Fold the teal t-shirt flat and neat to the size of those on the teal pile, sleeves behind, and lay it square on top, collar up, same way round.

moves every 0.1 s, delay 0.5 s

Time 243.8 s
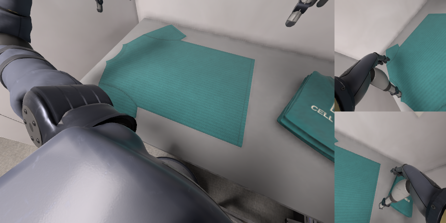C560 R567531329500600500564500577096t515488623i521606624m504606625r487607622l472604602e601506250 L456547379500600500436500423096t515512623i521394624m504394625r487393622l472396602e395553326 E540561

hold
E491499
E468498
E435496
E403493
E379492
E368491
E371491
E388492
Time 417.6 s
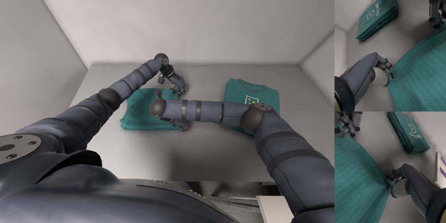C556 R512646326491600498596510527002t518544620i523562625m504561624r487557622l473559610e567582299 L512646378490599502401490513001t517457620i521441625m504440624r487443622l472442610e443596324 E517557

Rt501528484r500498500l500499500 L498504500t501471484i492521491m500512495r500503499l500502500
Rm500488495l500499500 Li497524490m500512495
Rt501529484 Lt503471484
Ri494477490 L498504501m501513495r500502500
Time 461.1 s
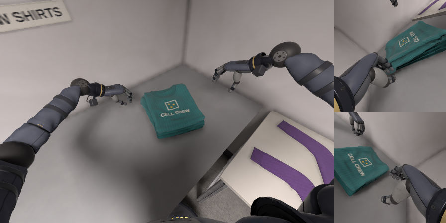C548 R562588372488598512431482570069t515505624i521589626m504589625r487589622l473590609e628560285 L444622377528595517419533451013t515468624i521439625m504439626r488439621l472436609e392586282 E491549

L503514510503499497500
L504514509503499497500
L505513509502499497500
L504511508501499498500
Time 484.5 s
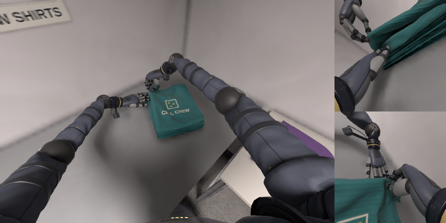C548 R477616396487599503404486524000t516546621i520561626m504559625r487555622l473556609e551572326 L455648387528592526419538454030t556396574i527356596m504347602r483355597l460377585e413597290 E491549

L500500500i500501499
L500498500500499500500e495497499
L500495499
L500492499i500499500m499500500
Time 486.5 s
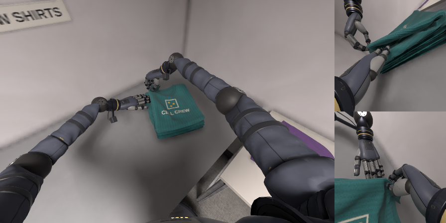C548 R477615396487599503404486525000t516546621i520561626m504559625r487555622l473556609e551572326 L457641375528593525420537453029t556396574i527357596m504347602r483355597l460377585e399598280 E491549

hold
L500501500
L500502500
L501504500
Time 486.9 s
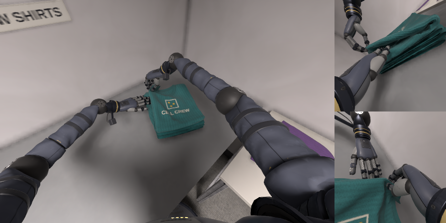C548 R477616396487599503404486525000t516546621i520561626m504559625r487555622l473556609e551572326 L457641373529593525420537454029t556396574i527357596m504347602r483355597l460377585e397598278 E491549

L502505500
L502505501
L503505502
L505506502
L506506502
L507505502
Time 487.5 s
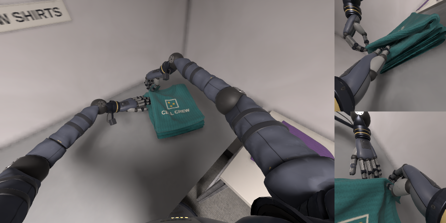C548 R477616396487599503404486525000t516546621i520561626m504559625r487555622l473556609e551572326 L457642373529593525420537454029t556396574i527357596m504347602r483355597l460377585e398599278 E491549

L508505502
L509504503
L509503503
L508502503
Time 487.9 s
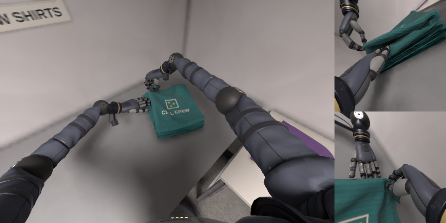C548 R477616396487599503404486525000t516546621i520561626m504559625r487555622l473556609e551572326 L459645373529593525420537454029t556396574i527357596m504347602r483355597l460377585e400600279 E491549

L508502503
L508502502e504498505
L507502502
L506501502
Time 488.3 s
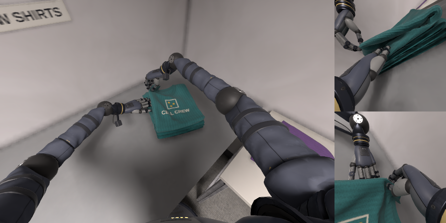C548 R477616396487599503404486525000t516546621i520561626m504559625r487555622l473556609e551572326 L462647375529593525420537454030t556396574i527356596m504347602r483355597l460377585e403601280 E491549

L505501501
L504500501
L503500501
hold
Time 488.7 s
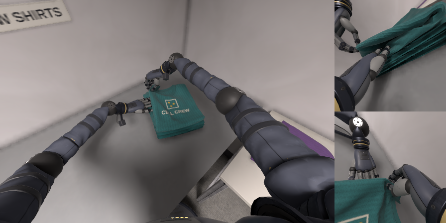C548 R477616396487599503404486525000t516546621i520561626m504559625r487555622l473556609e551572326 L466648376529593525420537454030t556396574i527356596m504347602r483355597l460377585e405601282 E491549

hold
hold
hold
L500499500
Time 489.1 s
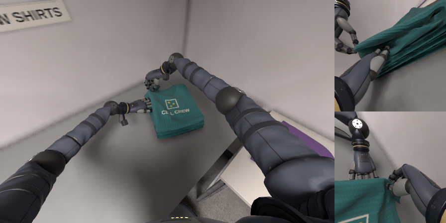C548 R477616396487599503404486525000t516546621i520561626m504559625r487555622l473556609e551572326 L468649377529592525420537454030t556396574i527356596m504347602r483355597l460377585e407601283 E491549

L500498500
L500496500500501500500
L499495500
L499494500
L499493499
L498493499
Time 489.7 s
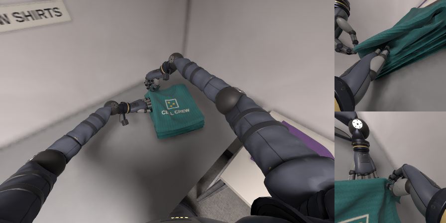C548 R477616396487599503404486525000t516546621i520561626m504559625r487555622l473556609e551572326 L468648377529592525420538454030t556396574i527356596m504347602r483355597l460377585e407601283 E491549

L497493499
L492494498
L487494498500500501500
L484495497
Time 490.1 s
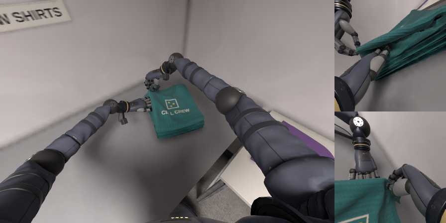C548 R477616396487599503404486525000t516546621i520561626m504559625r487555622l473556609e551572326 L468646377529592524419537454030t556396574i527356596m504347602r483355597l460377585e406600283 E491549

L482495497
L481497497499500501500
L482496498
L481497499
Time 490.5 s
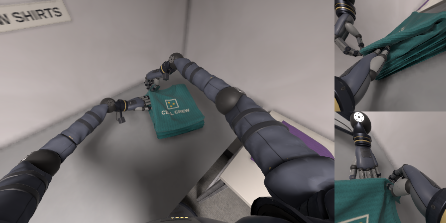C548 R477616396487599503404486525000t516546621i520561626m504559625r487555622l473556609e551572326 L465643376529593525419537454030t556396574i527356596m504347602r483355597l460377585e404599283 E491549

L482498500499500501500
L481498501498500501500e494492501
L480497503498500501500
L479499503
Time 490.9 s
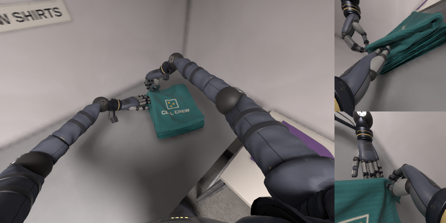C548 R477616396487599503404486525000t516546621i520561626m504559625r487555622l473556609e551572326 L457642375527593524419536454030t556396574i527356596m504347602r483355597l460377585e400598280 E491549

L480499503499500501500
L481499504499500502500
L484499504
L488500502499501501500
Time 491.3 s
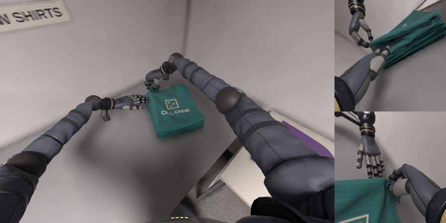C548 R477616396487599503404486525000t516546621i520561626m504559625r487555622l473556609e551572326 L450641375527594523418534454030t556396574i527356596m504347602r483355597l460377585e397596280 E491549

L492499501
L496499501
hold
hold
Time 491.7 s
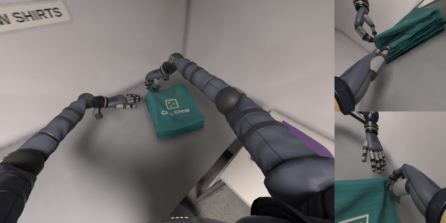C548 R477616396487599503404486525000t516546621i520561626m504559625r487555622l473556609e551572326 L441640376525595521418532453030t556396574i527356596m504347602r483355597l460377585e396594280 E491549

R499501499 L500499500
R498501499500499500500 L498498499
R497502499 L496497497
R495503499500499501500 L495497496499499501500
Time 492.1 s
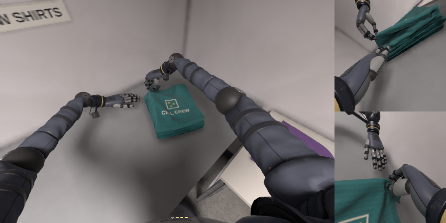C548 R477616396487599503404486525000t516546621i520561626m504559625r487555622l473556609e551572326 L437640377524595520417531454030t556396574i527356596m504347602r483355597l460377585e396593281 E491549

R494505498 L494496495
R494505498500499500500 L494495495499500501500
R495505498501498500500 L494495495
R494506499 L493495495499500501500
R495506499500499500500 L493495494499500501500
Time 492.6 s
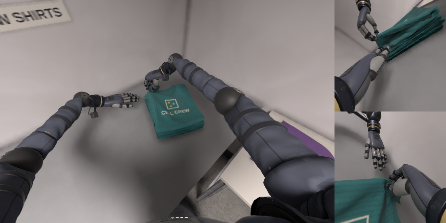C548 R476617396487599503404486524000t516546621i520561626m504559625r487555622l473556609e550572326 L436639376524595520417531453030t556396574i527356596m504347602r483355597l460377585e395592281 E491549

R495506499 L493495495499500501500
R496506499 L493495495499500501500
R496506499500499500500 L494495495499500501500
R497506499 L493495495499500501500
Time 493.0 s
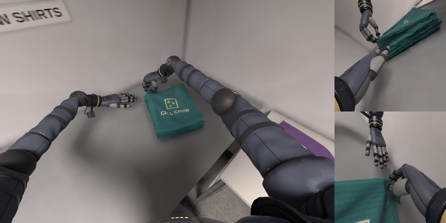C548 R473619395486599504403485521000t516546621i520561626m504559625r487555622l473556609e548573326 L433637374523596518417529452030t556396574i527356596m504347602r483355597l460377585e392591279 E491549

R497506499 L493495494499500501500
R497505499 L494495495499500501500
R498504500 L495497496
R499504500 L497497497
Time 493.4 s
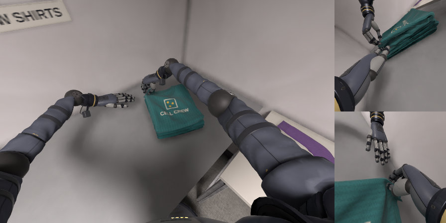C548 R471622395486599503403486520000t516546621i520561626m504559625r487555622l473556609e545574325 L430635371521596517416527452030t556396574i527356596m504347602r483355597l460377585e390590277 E491549

R499503500 L498498498
R499501500500499500500
R500500500
hold
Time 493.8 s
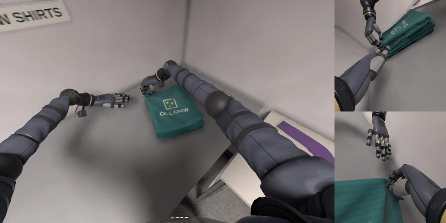C548 R470624394486599503403486520000t516546621i520561626m504559625r487555622l473556609e543575325 L427633369519597516416525452030t556396574i527356596m504347602r483355597l460377585e387589275 E491549

L500500500
hold
hold
R501500500
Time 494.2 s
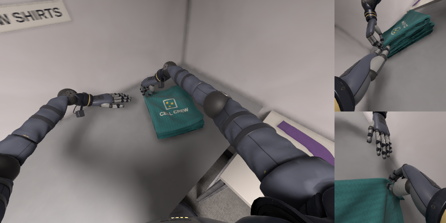C548 R469625394486599503403486519000t516546621i520561626m504559625r487555622l473556609e541575325 L426632369520597516416525452030t556396574i527356596m504347602r483355597l460377585e386588274 E491549

R503501501500501500500
R504502501
R503502500t503526485i500477491m501490496
Rt503522488i500480492m500491496
R500500500t502521490i500481493m500492497
R499499500t501514494i501485495m500494498r501500500l500502500
R498498500t500498500i501494498m501499499r500505500l500506500
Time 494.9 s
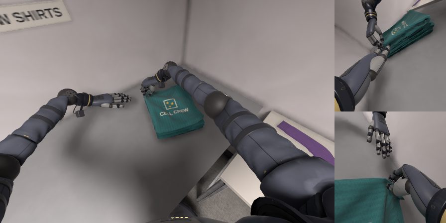C548 R470626395486599503403486520000t516546621i520561626m504559625r487555622l473556609e542575325 L426633369520597516416525452030t556396574i527356596m504347602r483355597l460377585e386588274 E491549

R497498500t499487503i501501500m500503500r500508500l500507500
R496498500t498487503i501501500m500502500r500506500l500507500
R496498500t499482502i501508500m500508500r500508500l500508500
R496498500t500493500i500503500m500503500r500503500l500504500
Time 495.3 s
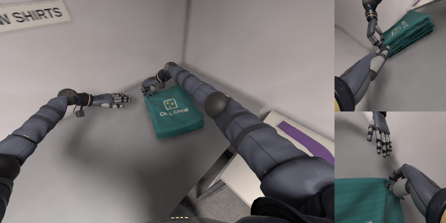C548 R470626395486599503403486520000t516545622i519561626m504559625r487555622l473556609e542575325 L426633369520597516416525452030t556396574i527356596m504347602r483355597l460377585e386588274 E491549

R497498500t500492500i500507500m500507500r500507500l500507500
R497498501t500498500i500503500m500503500r500503500l500504500
R496497501t500494500i500507500m500507500r500507500l500508500
R496497500t500498500i500503500m500503500r500503500l500503500
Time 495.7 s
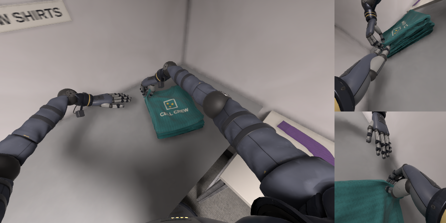C548 R469625395486599503403486520012t515534624i521561626m504561625r487562622l473563609e541575324 L426633369520597516416525452030t556396574i527356596m504347602r483355597l460377585e386588274 E491549

R497497500t500493500i500507500m500507500r500507500l500507500
R498497500t500497500i500503500m500503500r500503500l500503500
R499495500t500494500i500506500m500506500r500506500l500506500
R500494500500501500500t500497500i500503500m500502500r500503500l500502500
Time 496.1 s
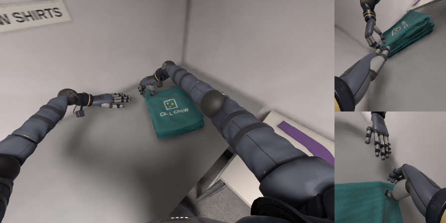C548 R467625395486599503403486520028t515525624i521568625m504568625r487568622l473571609e538573324 L426633369520597516416525452030t556396574i527356596m504347602r483355597l460377585e386588274 E491549

R500491499t500495500i500505500m500504500r500505500l500504500
R500488498500501500500i500503500
R500486498500501500500t500496500i500504500m500504500r500504500l500504500
R501485498500502500500t500497500m500503500l500503500
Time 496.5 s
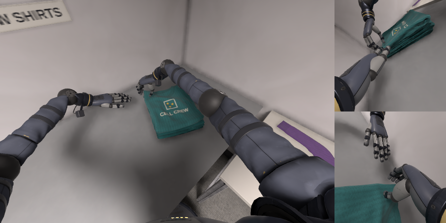C548 R466623395486599503403486520039t515520624i521574625m504574625r487574622l473577609e537572324 L426633369520597516416525452030t556396574i527356596m504347602r483355597l460377585e386588274 E491549

R501485498t500496500i500503500m500504500r500503500l500503500
R502485498500502500500i500503500m500503500r500503500l500503500e512493504
R503485496500503500500t500497500 Le498496501
R507486496500504501500t500497500i500503500m500502500r500503500l500502500
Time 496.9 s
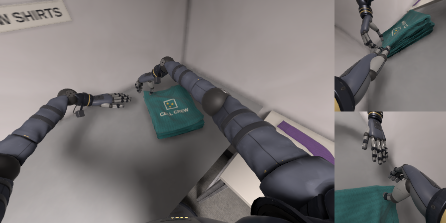C548 R466619394486599503403486521048t515515624i521579625m504579625r487580622l472581609e539572325 L426633369520597516416525452030t556396574i527356596m504347602r483355597l460377585e386588274 E491549

R510486495500504501500m500502500l500502500 L500500500500500501500
R513486494500504501500t501498500i500502500m500503500r500502500
R516485494500504501500l500502500
R519486493500504501500t500498500i500502500m500502500r500502500l500502500 L500499499
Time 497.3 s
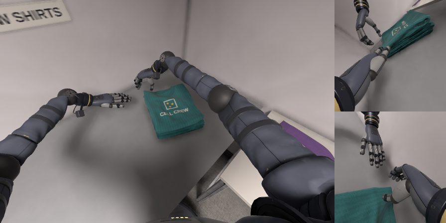C548 R466613394486599504404486524055t515512624i521582626m504582625r487583622l472585609e544570326 L426632369520597516416525452030t556396574i527356596m504347602r483355597l460377585e386588274 E491549

R522485492500504501500t500498500
R524485492500504501500t500497500i500502500m500502500r500502500l500501500
R527485491500504500500 L500500500
R528485490500504500500t500498500i500502500m500502500r500502500l500501499
